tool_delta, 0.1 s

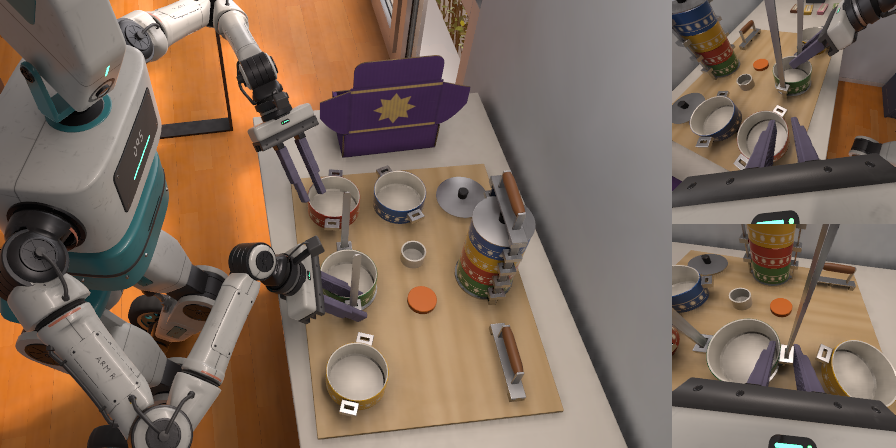R 63 1129 623, 70 71 8, 11 1 -99, 31. L -26 1081 855, 41 71 -58, -82 0 -57, 28. Base. Camera 1176, 2 81 58, 100 -2 0

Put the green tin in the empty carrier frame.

R496501503500500500469 L500500500 B500500500
